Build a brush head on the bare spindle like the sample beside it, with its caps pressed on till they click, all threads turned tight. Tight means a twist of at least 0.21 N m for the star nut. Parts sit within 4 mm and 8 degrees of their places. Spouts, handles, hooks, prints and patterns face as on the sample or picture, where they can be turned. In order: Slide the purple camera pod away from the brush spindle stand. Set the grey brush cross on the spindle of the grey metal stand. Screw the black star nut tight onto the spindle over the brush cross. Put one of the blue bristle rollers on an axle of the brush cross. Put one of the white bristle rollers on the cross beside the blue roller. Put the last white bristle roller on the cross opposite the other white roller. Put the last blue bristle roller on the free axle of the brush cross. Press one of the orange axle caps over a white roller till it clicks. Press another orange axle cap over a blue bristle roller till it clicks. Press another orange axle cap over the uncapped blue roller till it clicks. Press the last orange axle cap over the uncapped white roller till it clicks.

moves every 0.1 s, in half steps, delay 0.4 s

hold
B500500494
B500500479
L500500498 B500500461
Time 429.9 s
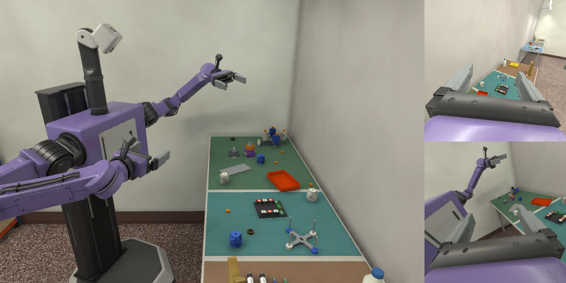C523 R453589448537507593592512463094e351592376 L523560553553509415415516449094e435606629

R498500498 B500500451
R498500496 B500500455
B500500471
hold
R502500504 L501500506
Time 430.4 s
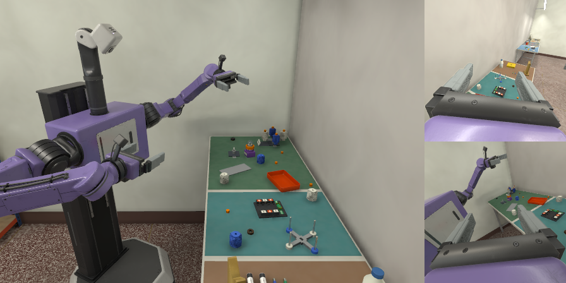C523 R448589443543507590589512456094e345591377 L526560544547509412412516455094e440606626

L500500504
hold
hold
hold
L503506508502494502478
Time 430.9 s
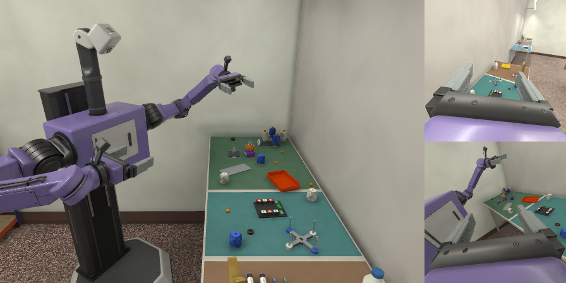C523 R443589439549507587586512450094e333592381 L528560533540509409409516461094e451606620

L505514516504488504500
L511526529509478507500
L516538543513470511500
L519546555517462515500
L522552562518456517500
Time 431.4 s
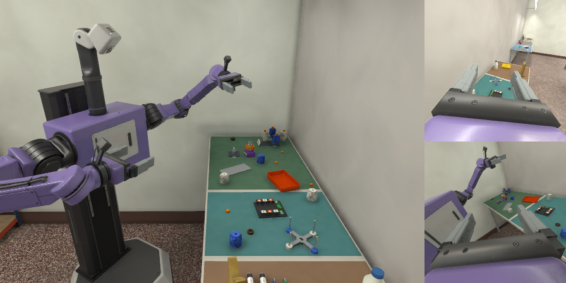C523 R444589439549507587586512450094e334591381 L528560534542509410410516460072e450606620

L522556566518452519500
L522558568518452521500
L522558568518452522500
L520558570516452523500
L520556570514450523500e463476509
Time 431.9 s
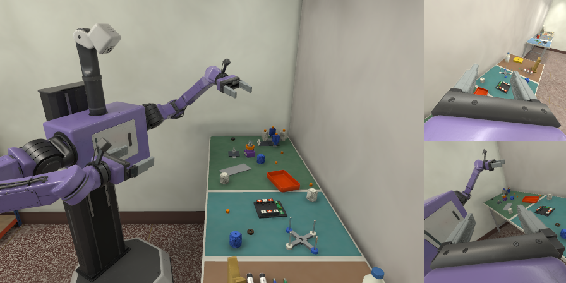C523 R444589439549507587586512450094e334591381 L531568542558521421419513443072e445608622

L518558571512450523500e466472507
L516558571512450525500e474472506
L516558571510450525500e484474503
L516556571508450525500e490474503
L514558571508450525500e492470503
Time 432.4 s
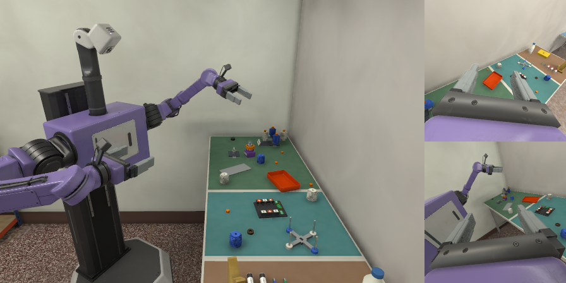C523 R444589439549507587586512450094e334591381 L535579555575537445438510422072e437606624

L514556571506450526500
L512556569504450526500
L512556569502450526500
L510558569500450526500
L510564569498450528500
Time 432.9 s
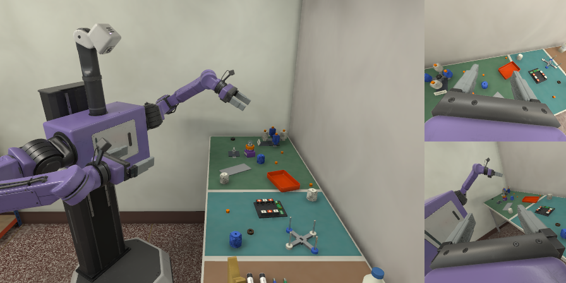C523 R444589439549507587586512450094e334591381 L538589568581552473464507407072e433601625

L508574570498450526500
L508596564496452524500
L507620556496456522500
L506640546496464518500e500492500
L503650534495472514500
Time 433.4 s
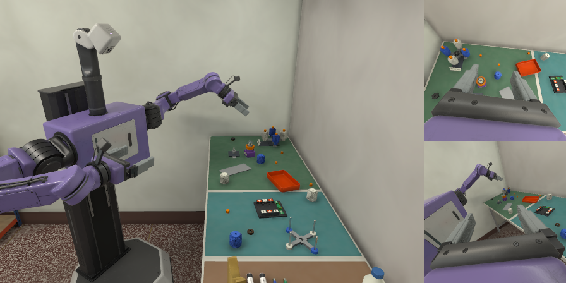C523 R444589439549507587586512450094e334592381 L541600581575566499495504400072e434596625

L502650524497480508500
L499642514496486504500
L499624508
L498604504
L498576502498496500500
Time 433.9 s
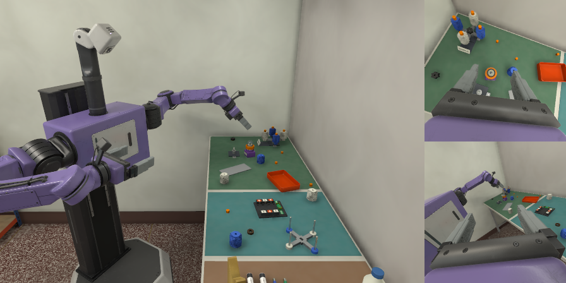C523 R444589439549507587586512450094e334591381 L542623591564575514519502402072e435594625

L498554500
L498530498498498500500
hold
hold
hold
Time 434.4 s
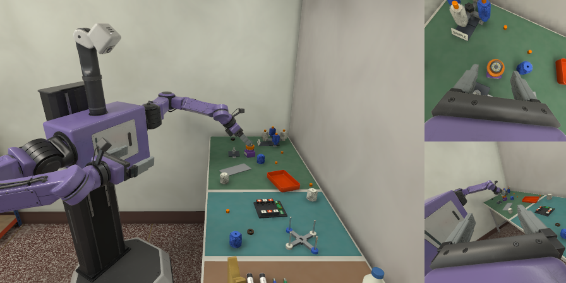C523 R444589439549507587586512450094e334591381 L542644592562576517525501403072e435596625

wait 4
L505512493
L511526485
L516546476
L518562472
L514568475e541498492
L508564481
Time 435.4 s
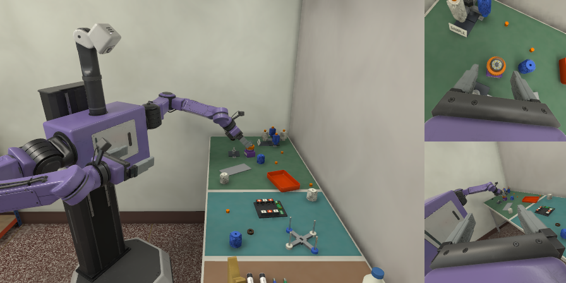C523 R444589439549507587586512450094e334591381 L542647592562577516525500403072e435597625

L505554490498500500500
L499546494
L500548496
L504544496492500505468
L504510500
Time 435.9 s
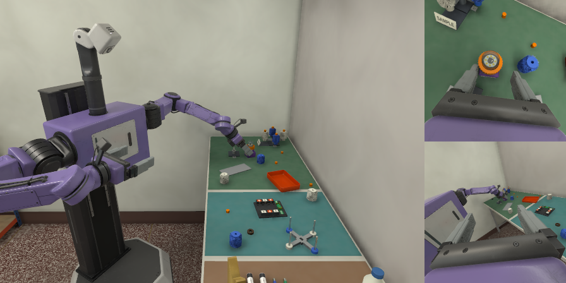C523 R444589439549507587586512450094e334591381 L545656588563576517525501403072e442597624

hold
hold
L500498500500500500500
L500498500500500500493
L500496500500500500504
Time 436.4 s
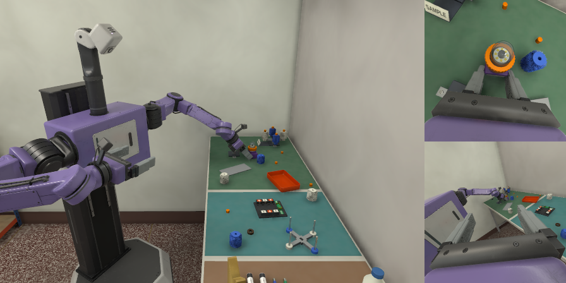C523 R444589439549507587586512450094e334591381 L545663587562577516525500403046e444597623

hold
L500498500
hold
hold
hold
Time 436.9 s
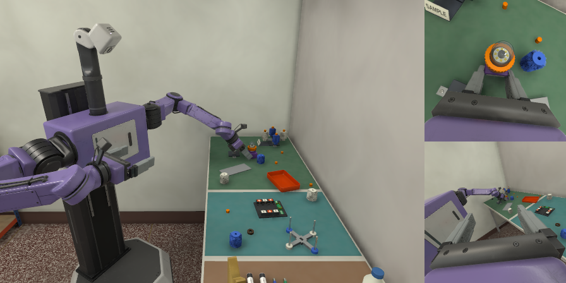C523 R444589439549507587586512450094e333591381 L545663587562577516525500403046e444597623

hold
L502490500
L508484499
L518484498
L528488496
L536492495
L540496496502500498500
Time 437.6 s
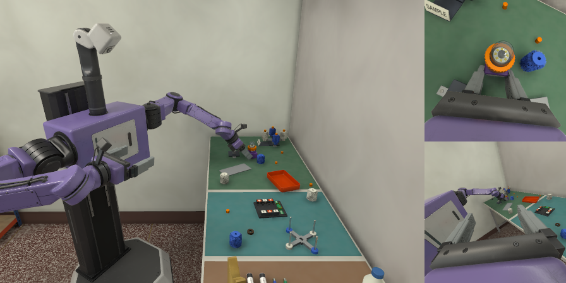C523 R444589439549507587586512450094e334591381 L545663587562577516525500403046e444597623

L536498497
L528502498
L518506496
L510510499
hold
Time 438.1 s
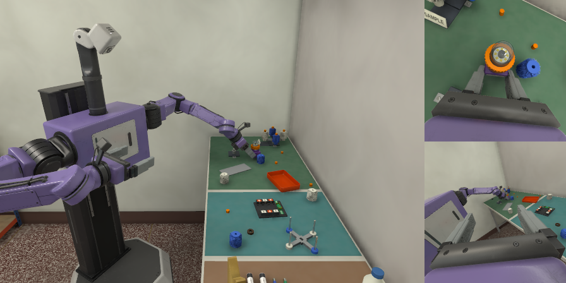C523 R444589439549507587586512450094e334591381 L550661587562577516525500403046e448597622

hold
hold
hold
L495496507
L491494513
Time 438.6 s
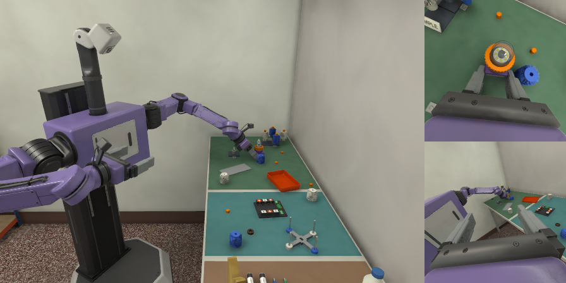C523 R444589439549507587586512450094e334591381 L554662586562577516525500403046e451598621

L487494517
L488496519
L487500517
L489504515
hold
hold
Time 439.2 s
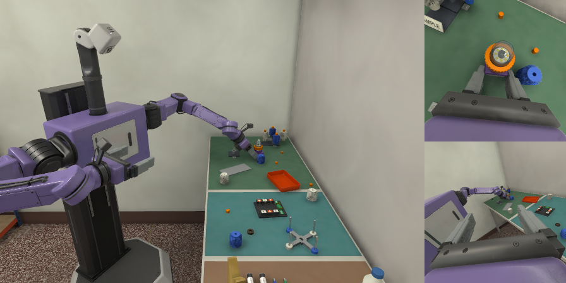C523 R444589439549507587586512450094e334591381 L553662588562577516525500403046e450598621

hold
hold
hold
L500500500
hold
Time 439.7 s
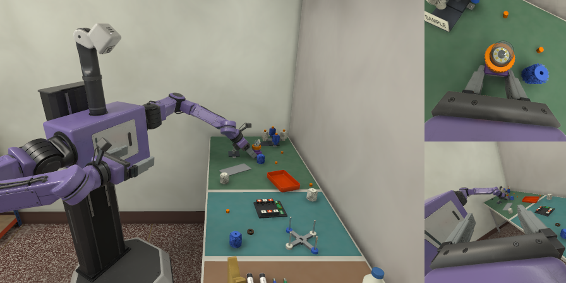C523 R444589439549507587586512450094e334591381 L551663590562577516525500403046e447598622

L500502500
L500502500
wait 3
L500502500498500500520
hold
L500502500
L500500500500500500500
hold
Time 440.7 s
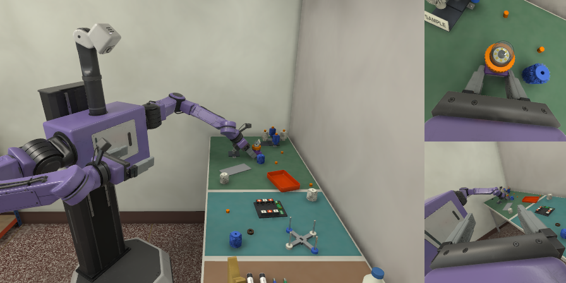C523 R444589439549507587586512450094e334591381 L551663590562576517525500403046e448598622

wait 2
L500484500
L500462500
L500426500
L500396498
L501374484500504500500
L505372463500508500500e504490500
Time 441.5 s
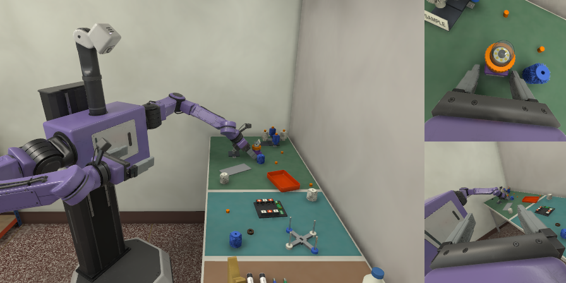C523 R444589439549507587586512450094e334591381 L551663590562577516525500403066e447598622

L509394423500518500500e528488494
L516426386500528500500
L519458354500534498500
L522478339500538498500
L521488333500538498500
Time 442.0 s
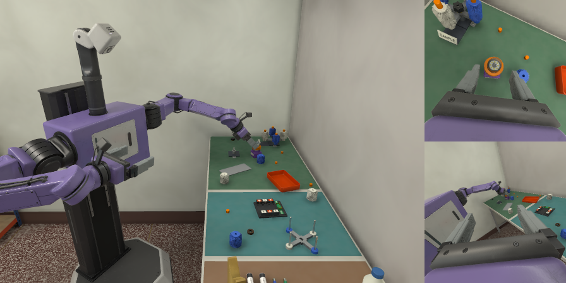C523 R444589439549507587586512450094e334591381 L552646589563576515524500403066e445597623

L519492332500540498469
L519496332500540498500
L519496332500540498500
L519498332500540498500
L519496330500540498500
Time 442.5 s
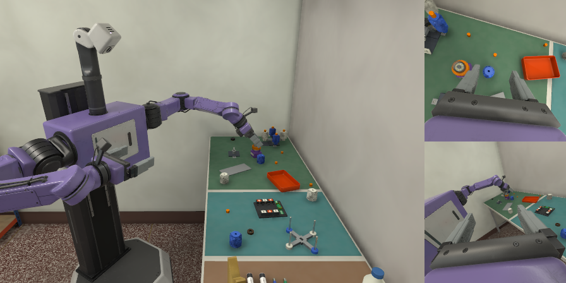C523 R444589439549507587586512450094e334591381 L555636564565576503504500400066e457596619

L517496332498540498500e587496422
L517496332498540498500e583500416
L517496332498540498500e577504413
L517496332498540498500
L517496330498540498500
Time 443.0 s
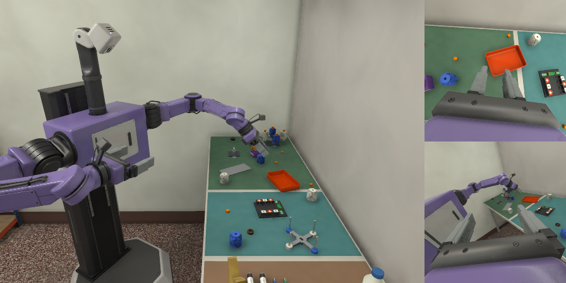C523 R444589439549507587586512450094e334591381 L559635533564576486479500402035e474594608

L517498332498540498500
L517496332498540498500
L517496332498540498500
L515496332498540496500
L515496332498540496500
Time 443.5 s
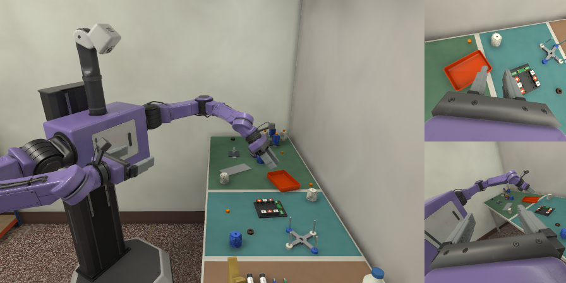C523 R444589439549507587586512450094e334591381 L562635502559575470455500411035e489594591

L515498334498540496500
L516500336498540498500
L516506342498538498500
L513514352498536498500
L511526377498530498500
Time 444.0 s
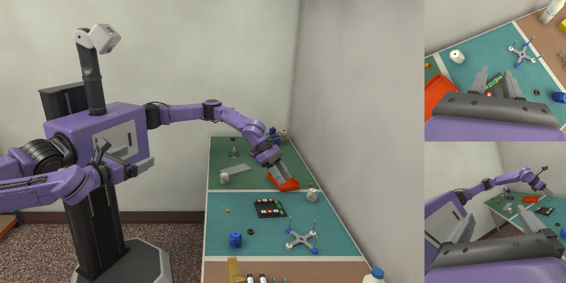C523 R444589439549507587586512450094e334591381 L565634470550574456434500425035e498594569

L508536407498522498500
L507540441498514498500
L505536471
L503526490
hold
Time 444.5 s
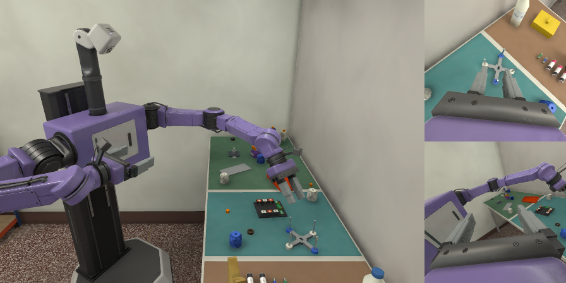C523 R444589439549507587586512450094e334591381 L568636441538574444418500443035e499596541

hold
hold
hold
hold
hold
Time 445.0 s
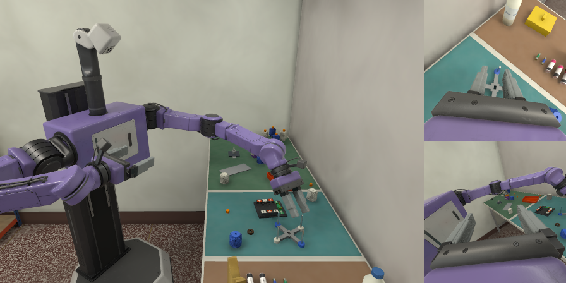C523 R444589439549507587586512450094e334591381 L569642434535573441414500449035e497600532

hold
L489500511
L474502522
L454504542e518506587
L437510554
L440530549
L453552536
L472576521
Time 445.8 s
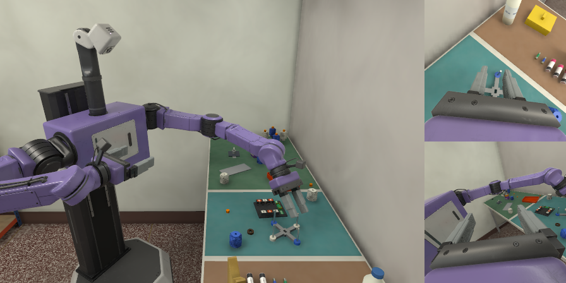C523 R444589438549507587586512450094e334591381 L568642435535573441414500448035e497600534

L487588509
L494586505
L498576502
L498560500
L498544500
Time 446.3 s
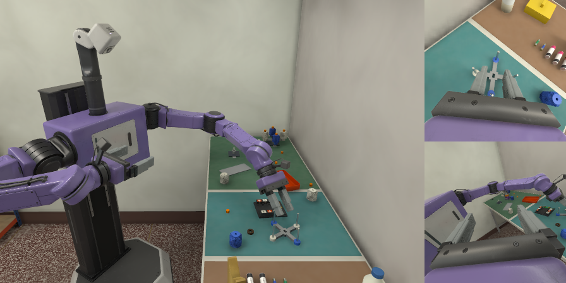C523 R444589439549507587586512450094e334591381 L558648443536573441414500448035e499603549

L500526500
hold
hold
hold
L500500500500500500465
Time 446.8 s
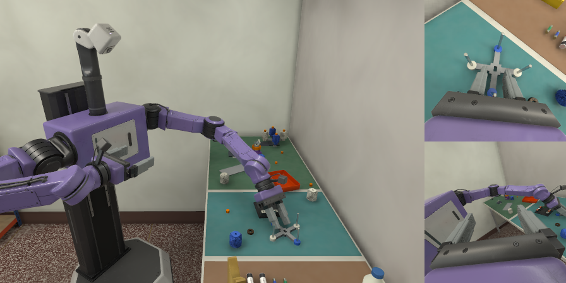C523 R444589439549507587586512450094e334591381 L558661443535573441414500448035e499608548

hold
hold
hold
hold
hold
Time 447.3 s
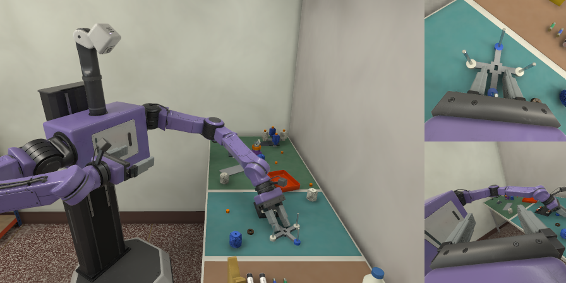C523 R444589439549507587586512450094e334591381 L558663443535573441414500448027e498609548

L500482500
L498462504500498500500
L498430518500490500500
L495412539500480500500
L492414565500468500500
L488430587500456500500
L487456604500450500500
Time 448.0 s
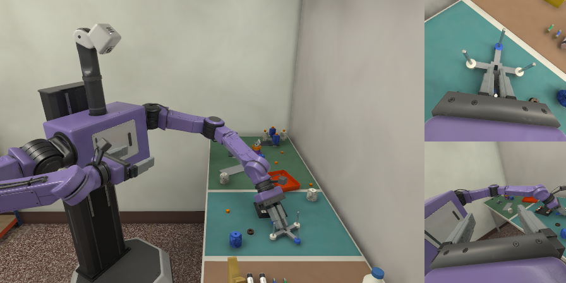C523 R444589439549507587586512450094e334591381 L558661443535573442415500448012e499608548

L486474612500446500500e491482581
L486486614500444500500
L484492614500444500500
L484494614500442500500
L482496614500442500500
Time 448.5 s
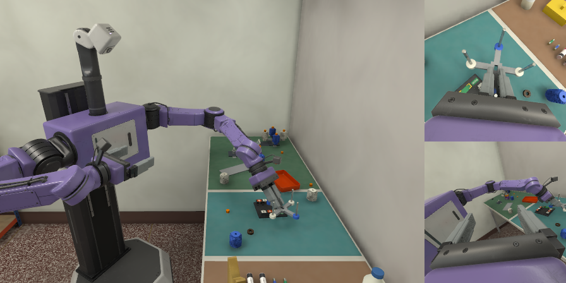C523 R444589439549507587586512450094e334591381 L556647457548573451428500430012e499600560

L482498616500442500500
L482498616500444500500
L480498618500444502500
L480498618500444502500
L478498618500442502500
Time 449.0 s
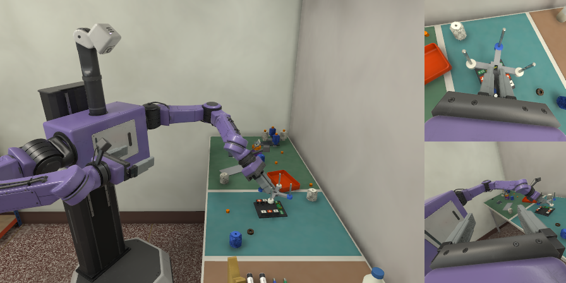C523 R444589439549507587586512450094e334591381 L553646478562573471458500409012e497598573

L478498616502442500500
L478498616502442500500
L478498616502442500500
L476496617500444500500
L474498617500444500500
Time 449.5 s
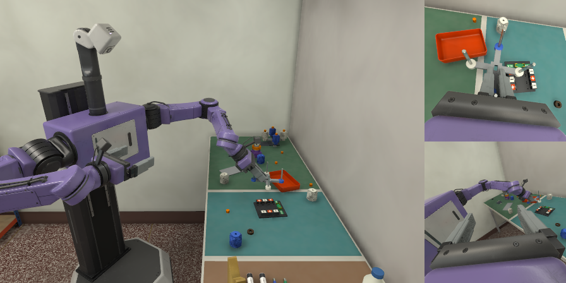C523 R444589439549507587586512450094e334591381 L549645499568573494492499400012e493596583

L474498617500444500500
L474498619502442502500
L474498617502442502500
L472498617502442502500
L472498615502442500500
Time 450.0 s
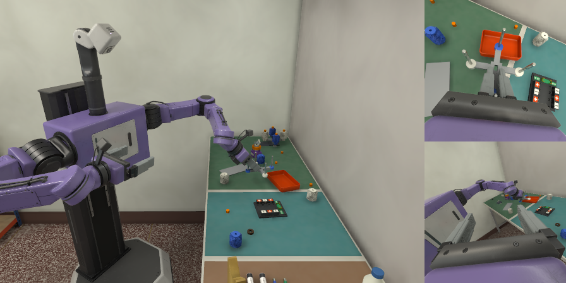C523 R444589439549507587586512450094e334591381 L545645520566573518527499404012e489594590

L470498615500442500500
L470498615500442500500
L470496615500444502500
L470498613502444502500
L470496613502444502500
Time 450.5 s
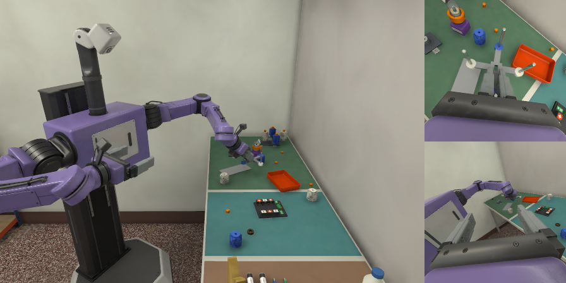C523 R444589439549507587586512450094e334591381 L540644542555573541560500420012e484593598

L470498611502444502500
L468498611500442502500
L468498611500442500500
L468500609500442500500
L469504605502446500500
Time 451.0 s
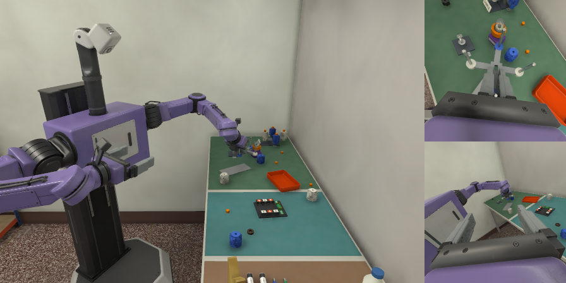C523 R444589439549507587586512450094e334591381 L535644563537573557584500446012e477594605

L471512599502450500500
L475522585502456502500
L480530568500464500500
L486534545500476500500
L492532525500486500500
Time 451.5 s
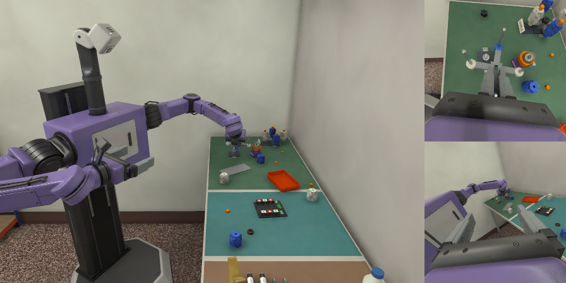C523 R444589439549507587586512450094e334591381 L529644583514573566598500479012e470596611

L495524510
hold
hold
hold
hold
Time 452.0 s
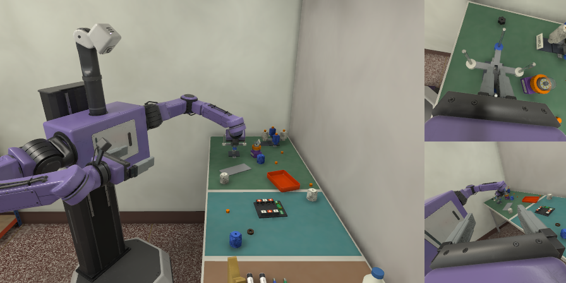C523 R444589439549507587586512450094e334591381 L526649594501573568600500499012e466598614

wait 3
L500500502
L500504504
L501508506
L501510506
L503512506
L500514504
L500514502
